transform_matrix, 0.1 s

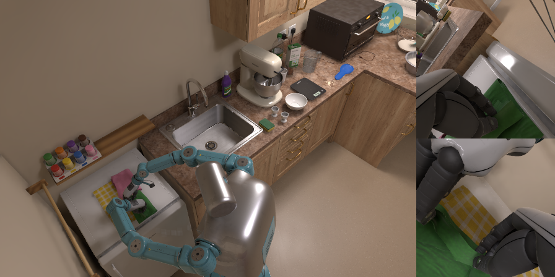R 661 4 889, 15 2 -99, 44 90 8, 0, tips 16 42 123, 21 57 126, 4 54 125. L 568 50 891, 11 -5 -99, 44 90 0, 0, tips 16 -43 123, 22 -56 125, 4 -56 124. Base. Camera -193 579 2399, 32 -58 -75, -91 -41 -6
right matrix: -0.887 0.438 0.145 0.661 0.445 0.895 0.020 0.004 -0.121 0.082 -0.989 0.889; gripper: 0.000; thumb: 0.016 0.042 0.123; index: 0.021 0.057 0.126; middle: 0.004 0.054 0.125
left matrix: -0.890 0.443 0.110 0.568 0.440 0.896 -0.052 0.050 -0.122 0.002 -0.993 0.891; gripper: 0.000; thumb: 0.016 -0.043 0.123; index: 0.022 -0.056 0.125; middle: 0.004 -0.056 0.124
base: 0.000 0.000 0.000

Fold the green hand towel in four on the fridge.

right matrix: -0.887 0.438 0.145 0.657 0.446 0.895 0.019 -0.005 -0.122 0.082 -0.989 0.899; thumb: 0.017 0.059 0.116; index: 0.020 0.043 0.121; middle: 0.004 0.049 0.122
left matrix: -0.890 0.443 0.110 0.565 0.440 0.896 -0.052 0.043 -0.122 0.002 -0.993 0.902; thumb: 0.017 -0.057 0.117; index: 0.020 -0.045 0.120; middle: 0.004 -0.052 0.123
